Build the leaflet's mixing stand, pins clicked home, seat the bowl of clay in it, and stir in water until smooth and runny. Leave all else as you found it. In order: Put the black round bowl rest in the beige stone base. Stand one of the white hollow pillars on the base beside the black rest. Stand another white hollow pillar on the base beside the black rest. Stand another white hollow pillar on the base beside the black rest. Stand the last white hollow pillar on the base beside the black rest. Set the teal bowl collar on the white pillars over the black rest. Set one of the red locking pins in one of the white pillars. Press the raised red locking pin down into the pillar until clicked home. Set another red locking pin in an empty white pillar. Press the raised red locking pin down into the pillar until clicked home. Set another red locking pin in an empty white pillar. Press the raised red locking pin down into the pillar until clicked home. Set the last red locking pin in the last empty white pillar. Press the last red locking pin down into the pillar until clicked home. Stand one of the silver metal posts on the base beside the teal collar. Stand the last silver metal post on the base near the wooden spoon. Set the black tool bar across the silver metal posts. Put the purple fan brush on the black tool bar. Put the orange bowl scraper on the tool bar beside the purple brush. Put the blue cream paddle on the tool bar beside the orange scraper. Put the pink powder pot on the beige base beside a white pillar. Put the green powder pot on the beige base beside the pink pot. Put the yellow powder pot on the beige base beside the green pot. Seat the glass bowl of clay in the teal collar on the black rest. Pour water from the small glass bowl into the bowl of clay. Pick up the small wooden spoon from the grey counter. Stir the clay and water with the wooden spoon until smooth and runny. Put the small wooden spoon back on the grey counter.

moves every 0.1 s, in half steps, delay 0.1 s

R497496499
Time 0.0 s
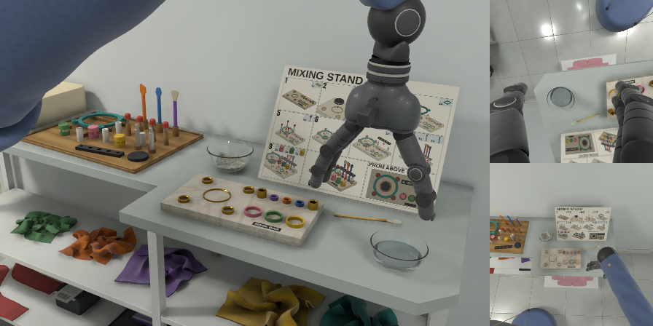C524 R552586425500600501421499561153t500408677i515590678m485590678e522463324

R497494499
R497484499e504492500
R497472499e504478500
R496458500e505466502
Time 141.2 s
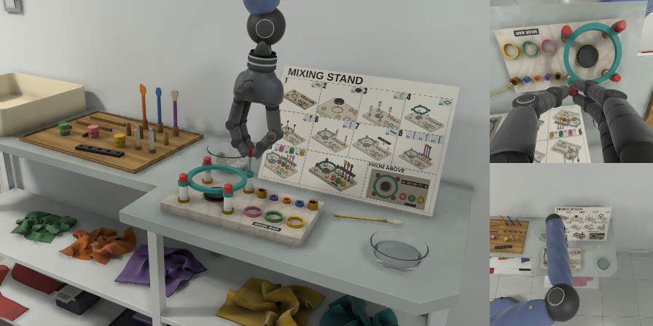C524 R507598500494600504417492555003t500486676i515510678m485513679e475476399

R496514500
R496512500
R496508500
hold
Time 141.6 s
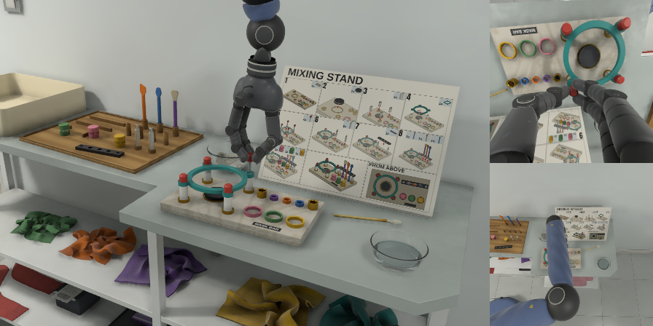C524 R507602500494600504417492555003t500486676i515510678m485513679e476478400

hold
hold
Rt500506498i500497499m500493498
Rt500501500i500499500m500499500
Rt500498500i500502500m500501500
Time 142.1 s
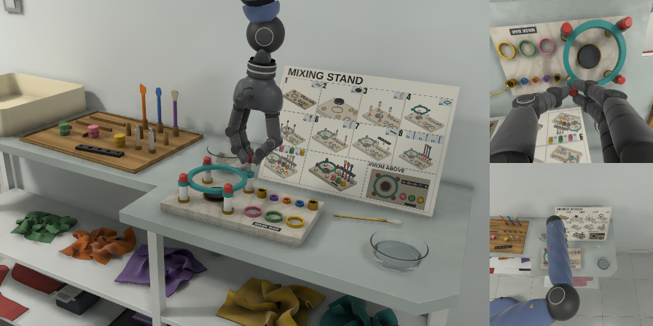C524 R507602500494600504417492555004t500486676i515510678m485514679e476478400

Rt500497500i500503500m500503500
Rt500496500i500504500m500504500
Rt500495500i500507500m500506499
Rt500497500i500507500
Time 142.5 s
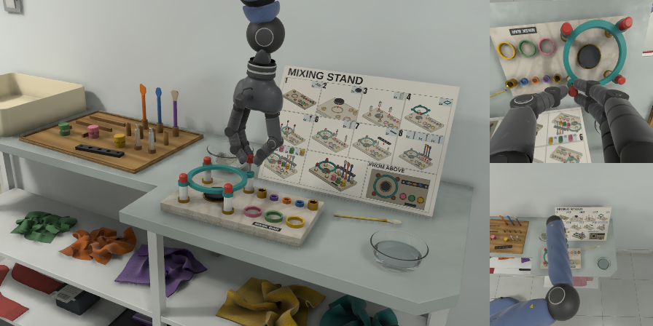C524 R507602499494600504417492555011t500482677i515513678m485517679e476478400

Rt500499500i500504500m500502499
Rm500499500
hold
R498486501
R498470501e498486505
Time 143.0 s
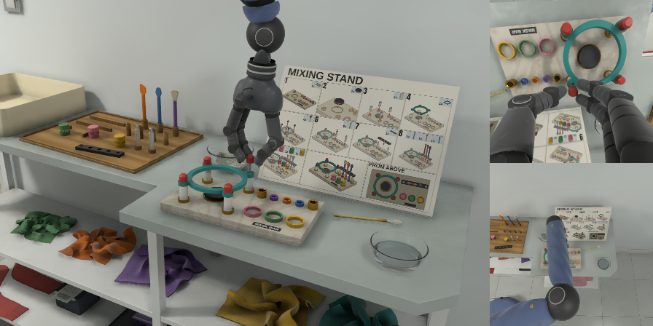C524 R507601499494600504417492555016t500480677i515518678m485519678e476478400

R496460502
R494460501
R489470505
R481482511
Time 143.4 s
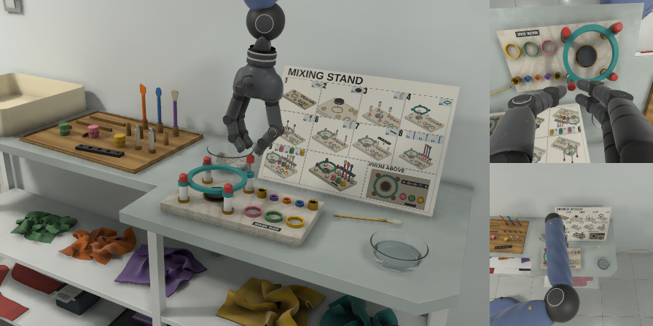C524 R506594500494600504417492555016t500480677i515518678m485518678e475474399

R475494516
R476500515
R483502510
R490502502
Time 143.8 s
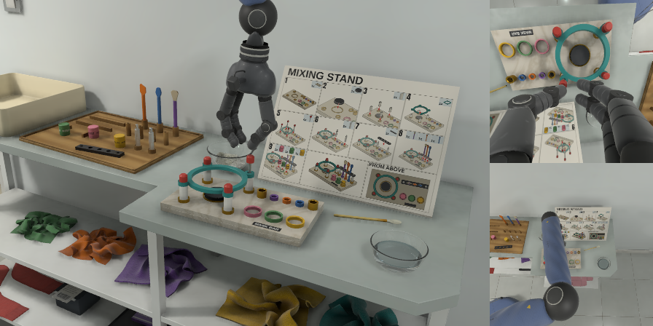C524 R503594503494600504417493555016t500480677i515518678m485518678e475474400

R496504500
R497504499
R497510499
R497516499
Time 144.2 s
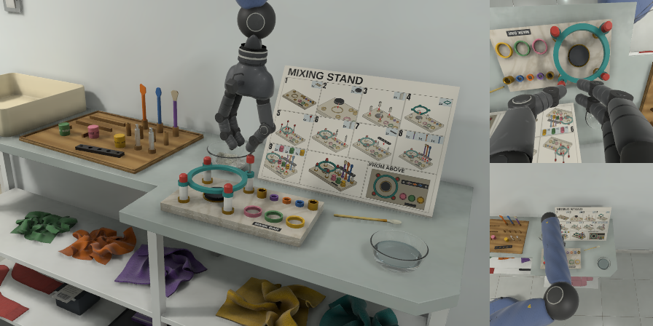C524 R502596503494600504417492555016t500480677i515518678m485518678e475475401

R497522499
R496522502
R496528500e503512512
R497532499t500496502e503514512
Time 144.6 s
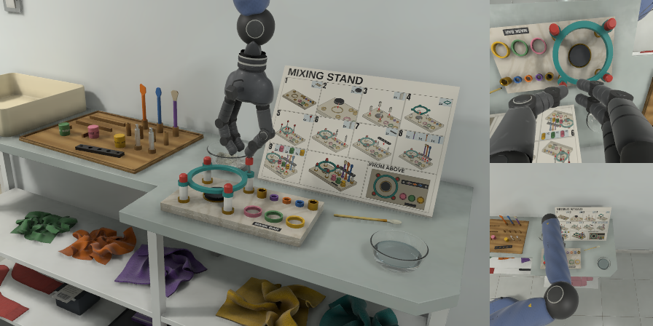C524 R502600503494600504417493556013t500483675i515518678m485518678e475476401

R497530499500500500500
R496530500t500495502
R496522500t500495502
hold
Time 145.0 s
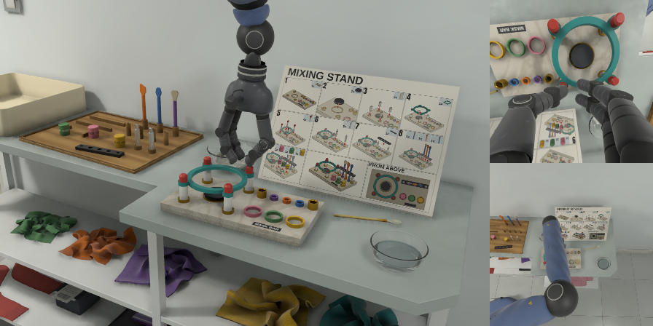C524 R502604503495600504417494556014t500483675i515518678m485518678e476478403

Rt500494503
Rt500493503
hold
R496504500t500490503i500502500m500502499
R496486502t500489504m500502500
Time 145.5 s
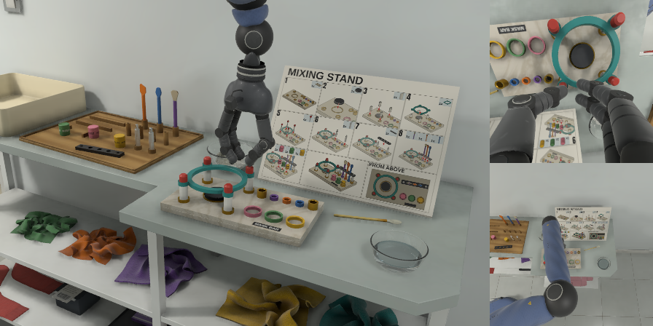C524 R502604503495600503417494556014t500482675i515518678m485518678e476478403

R483470515501494502500
R456462538501484502500t500495501
R430462563500472500500t500503498e498478552
R416472581500464500500t500506498e496476572
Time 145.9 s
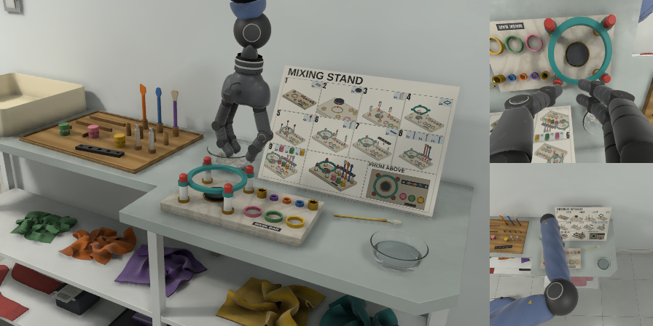C524 R497599508494600503413493549026t500472679i515520678m485520678e475475408

R409480589500462500500e494478587
R407484590500460500500e492484587
R407486590500460500500e490486591
R407490590500460500500e487490594
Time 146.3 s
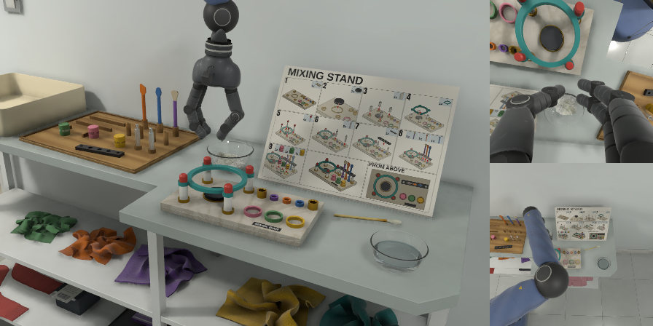C524 R481596524494600501404494527021t500477677i515520678m485520678e474470421

R407494590501460502500e483494601
R407498590501460502500e480494598
R407500590502462499500e475496602
R407502590502462499500e471502604
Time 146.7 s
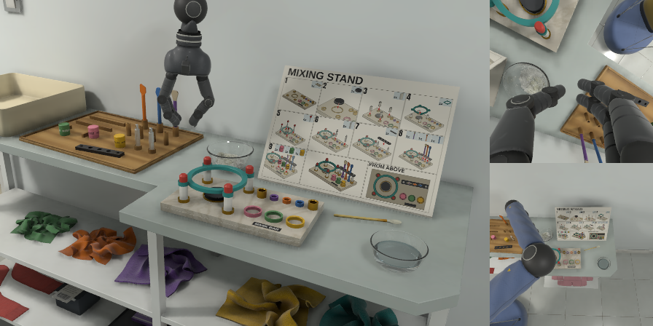C524 R463595542493600499400493498020t500478677i515520678m485520678e470467442

R412504585500462500500e469502598
R419506577500466500500e469506590
R437508558501474502500e473504570
R459516535501484502500e485514544
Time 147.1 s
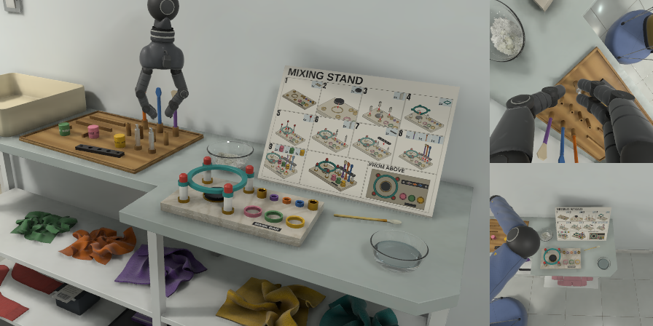C524 R445596560494600498404494472020t500478677i515520678m485520678e464467463

R481514516502492499500
R494508505
hold
R497498499
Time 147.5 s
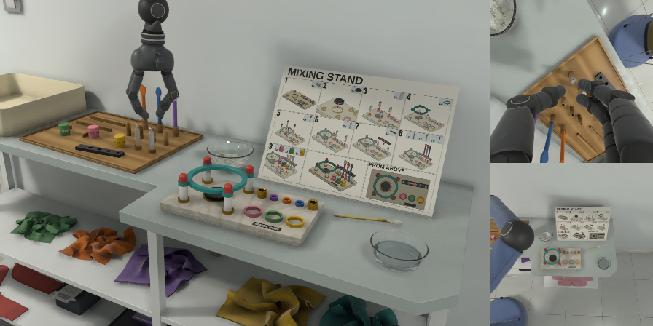C524 R440599565495600498407494464020t500478677i515520678m485520678e462468469

hold
hold
R499510494
R503524488
R501540488
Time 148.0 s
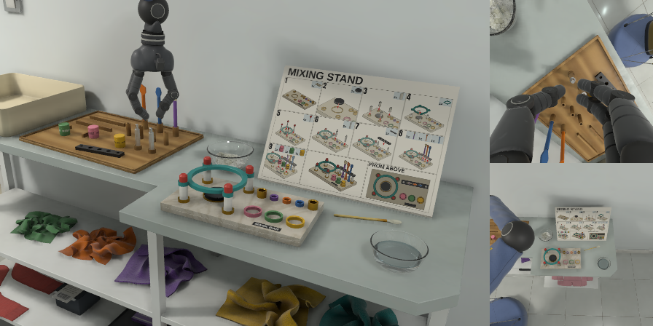C524 R440601564494600498407494464020t500478677i515520678m485520678e462470468

R498550496
R493554499
R493546499e501532513
R496524500e501516506
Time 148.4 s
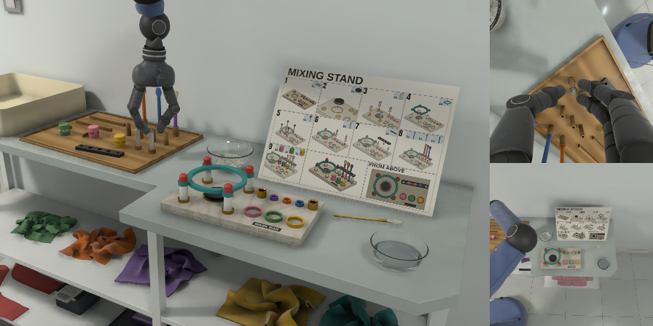C524 R440612563494600497407494464020t500478677i515520678m485520678e463476470

R496508500
hold
hold
Rt500505500i500496500m500495500
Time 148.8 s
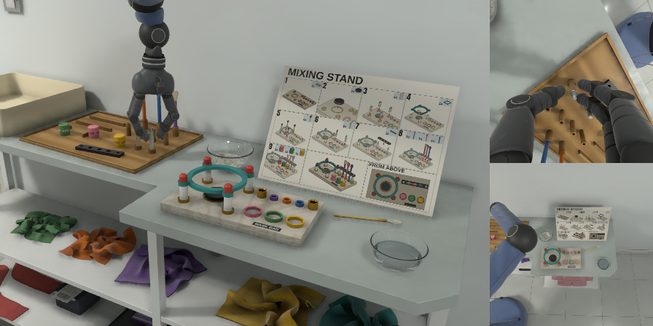C524 R440614563494600498407494464020t500478677i515520678m485520678e463477470

Rt500506500i500495500
Rm500494500
Rt500506500i500495500m500494500
Rt500506500i500495500m500494500
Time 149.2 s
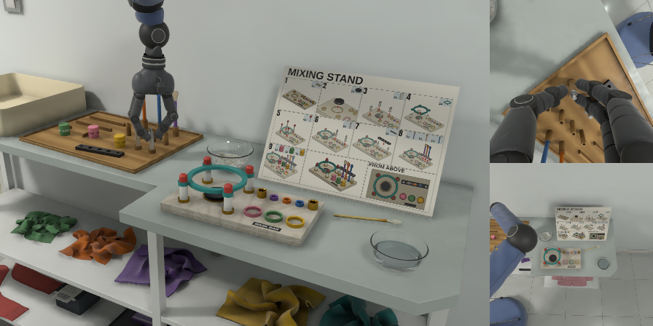C524 R440614563494600498407494464011t500483677i515516678m485516678e463477470

Rt500506500i500495500m500494500
Rt500506500i500495500m500494500
Rt500500499i500495500
Rt500502499i500499500m500497499
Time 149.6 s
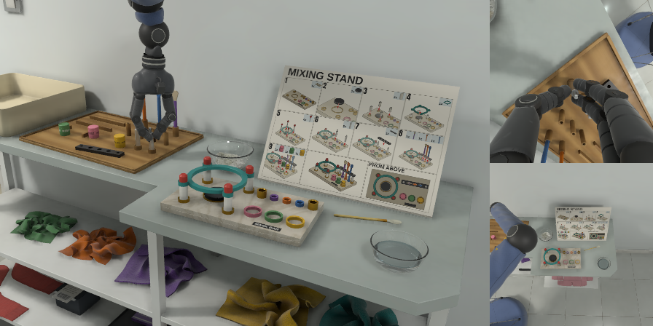C524 R440614563494600498407494464000t500489678i515511679m485510679e463477470

Rt500505497i500497498m500496497
Rt500509497i500496498m500494497
Rt500509496
R497494499i500495498
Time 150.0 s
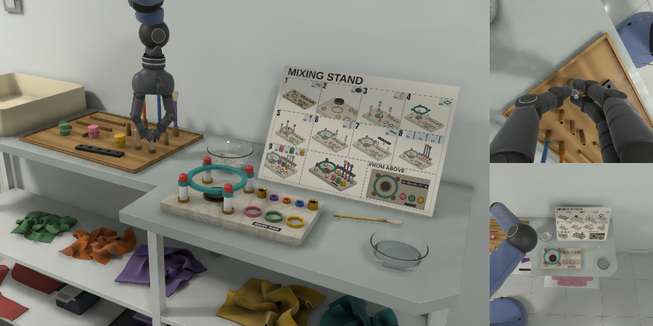C524 R440614563494600498407494464000t500490676i515511678m485507678e463477470

R497476499t500504498i500497498m500498499
R503456496500498500500
R524448476500488500500
R550450452500478500500
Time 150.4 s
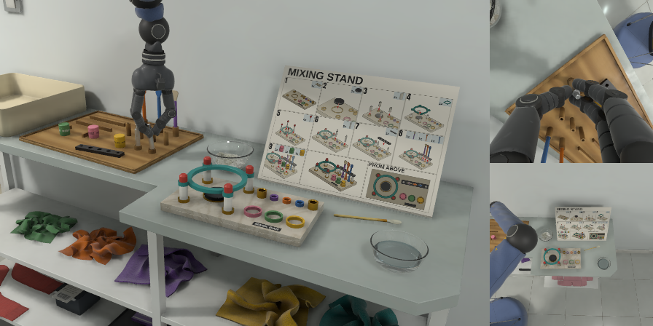C524 R440610563494600498407494464000t500491676i515511678m485507677e463474469

R575456430500470500500e516460431
R586462420498464501500e516462426
R593464415498462501500t500505498i500496499m500497499e524486414
R593466415498462501500t500506498i500495499e527500410
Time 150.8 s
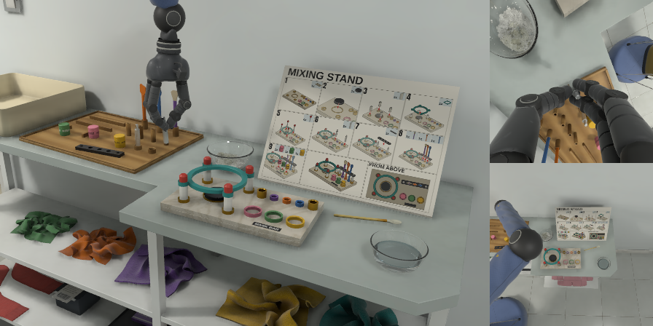C524 R454601550495600497416494446000t500491676i515511678m485507677e466466455

R593470415500462500500e518492416
R593470415500462500500i500495498e511482424
R592474413499460498500e516508422
R592476413499460498500m500496499
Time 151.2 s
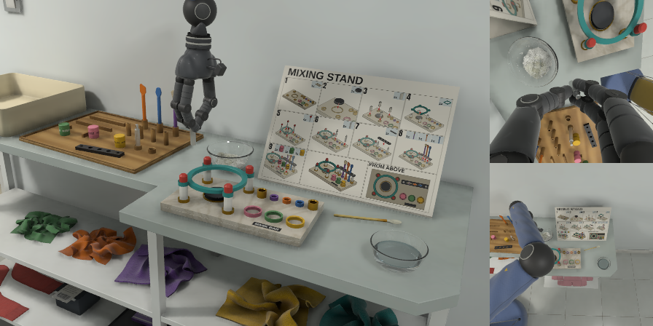C524 R474595532495600496434494425000t500491676i515511678m485507677e470463436

R594484412497460499500
R594484414497460499500
R592488413500460500500
R591490416500462500500e507516439
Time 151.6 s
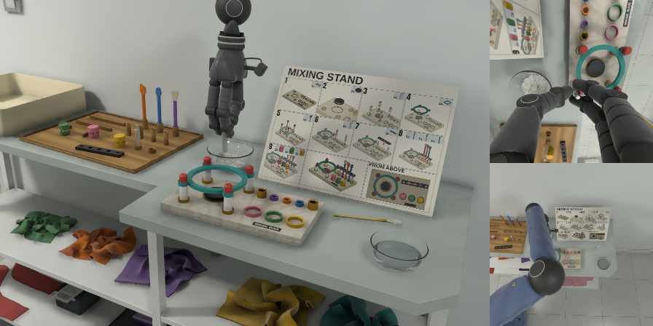C524 R497592511497600495462494408000t500491676i515511678m485506678e472463416

R579508423499466498500e509530454
R562530440499472498500
R535540466499484498500
R512536488
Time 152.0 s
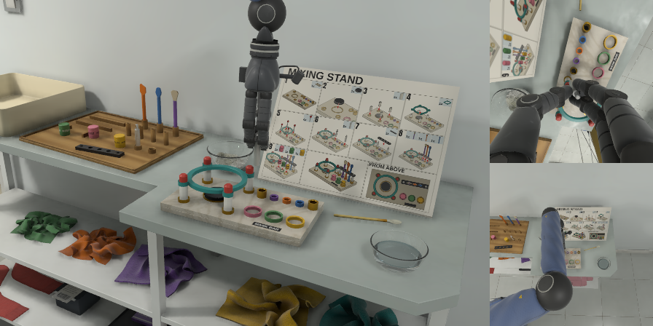C524 R512594498498600495482494402000t500491676i515511678m485506678e473467409

R497520499
R494506501499500498500t500504498i500496499m500498499
hold
hold
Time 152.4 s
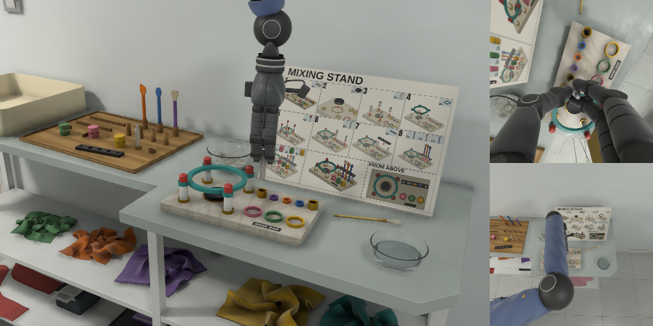C524 R513600496499600494484494401000t500491676i515511678m485506678e474469409

R499506503
R498516505497500499500e508528516
R499520507e509536515
R498518505e509534514
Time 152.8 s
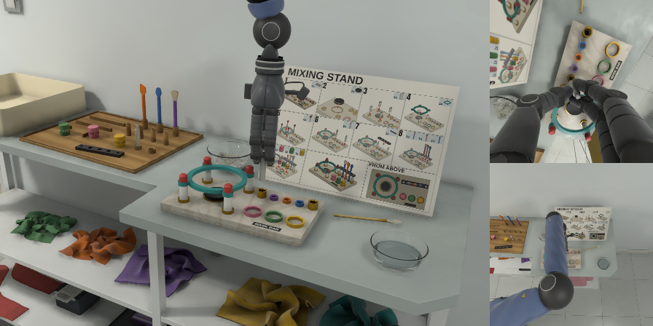C524 R514602496499600493484493402000t500491676i515511678m485506678e475473410

R496514502e506524508
R496510500500500500500e503516507
R496506500e503514512
R496506502
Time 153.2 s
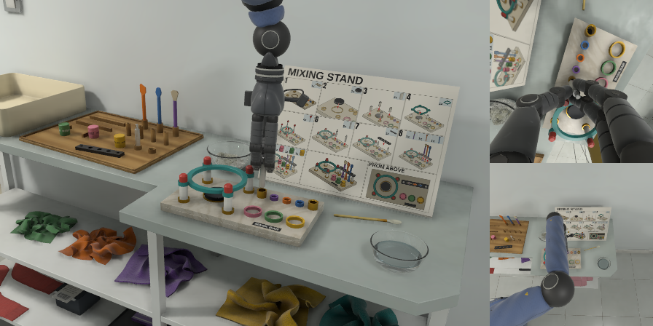C524 R514606497499600492484492402000t500491676i515511678m485506678e476476411

R498506501
R497508499
R497510499
R496514500t500504498
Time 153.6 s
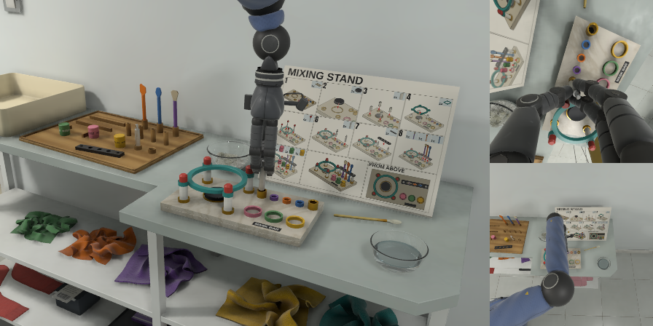C524 R514607497499600493484492402000t500492676i515511678m485506677e476477411

R496518500t500505498i500496498m500497498
R497516499
R497510499m500497499
Ri500498499
